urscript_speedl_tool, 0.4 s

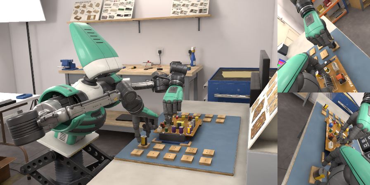R 5 382 1030, 1 100 3, 60 -3 80, 23, tips 15 20 125, 15 73 125, 7 43 74, -10 40 66, -22 39 59. L 113 351 1141, -1 100 -3, 35 3 94, 19, tips 15 -24 125, 15 -69 125, 6 -46 62, -10 -42 56, -22 -42 51. Base. Camera 1282, -1 20 98, 100 3 0

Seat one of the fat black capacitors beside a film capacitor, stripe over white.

speedl(in_tool([-0.001, 0.000, 0.002, 0.00, 0.00, 0.00]), a=5) # right
rq_move(209) # right
set_thumb([0.000, 0.012, 0.000]) # right
set_index([0.000, -0.006, 0.000]) # right
set_middle([0.000, 0.000, 0.000]) # right
set_ring([0.000, 0.000, 0.000]) # right
set_little([0.000, 0.000, 0.000]) # right
speedl(in_tool([-0.001, -0.001, 0.003, -0.01, 0.01, 0.01]), a=5) # left
rq_move(244) # left
set_thumb([0.000, 0.000, 0.000]) # left
set_index([0.000, 0.000, 0.000]) # left
set_middle([0.000, 0.000, 0.000]) # left
set_ring([0.000, 0.000, 0.000]) # left
set_little([0.000, 0.000, 0.000]) # left
set_base([0.000, 0.000, 0.000])
